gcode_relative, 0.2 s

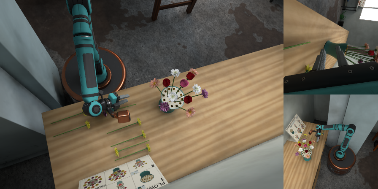R 515 32 931, 3 91 -41, -34 40 85, 28. Base. Camera 833 -183 1968, -26 28 -92, 51 85 11

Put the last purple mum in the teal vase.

G91 G1 X-0.9 Y-18.0 Z-8.8 A-8.1 B-9.9 C8.2 S28.1
